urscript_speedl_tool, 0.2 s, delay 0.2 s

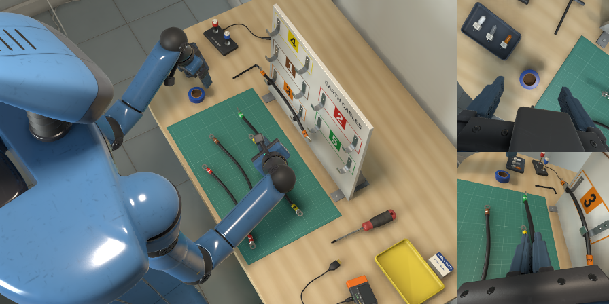R 67 1676 1002, -17 55 82, 77 -44 46, 8. L -137 1667 1243, 19 96 19, 77 -3 -64, 94. Base. Camera 2544, -2 86 50, 100 2 0

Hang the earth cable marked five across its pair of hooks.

speedl(in_tool([-0.046, 0.099, -0.133, -0.42, -0.02, -0.49]), a=5) # right
rq_move(255) # right
speedl(in_tool([0.000, 0.000, 0.000, 0.00, 0.00, 0.00]), a=5) # left
rq_move(0) # left
set_base([0.000, 0.000, 0.00])
